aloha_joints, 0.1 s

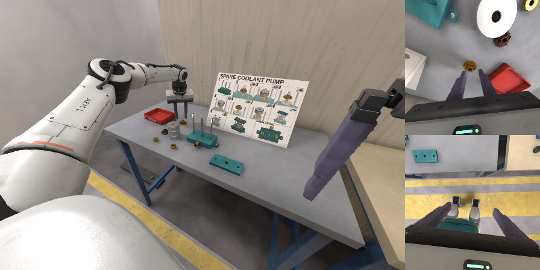R joints 125 24 -80 103 -52 104 -93, 318 -61 242, 0 0 -100, 0 -100 0, 128. L joints -66 135 42 44 110 -68 -135, 606 594 52, 20 27 -94, -79 61 0, 38. Torso joints 280. Base. Camera 139 56 407, 64 52 -57, 63 -78 0
[-1.153, 2.353, 0.732, 0.760, 1.915, -1.195, -2.355, 0.30, 2.185, 0.412, -1.395, 1.792, -0.909, 1.819, -1.625, 1.00, 0.280, 0.000, 0.000, 0.000]

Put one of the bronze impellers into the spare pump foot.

[-1.172, 2.374, 0.725, 0.713, 1.954, -1.180, -2.423, 0.30, 2.185, 0.412, -1.395, 1.792, -0.908, 1.819, -1.624, 1.00, 0.280, 0.000, 0.000, 0.000]
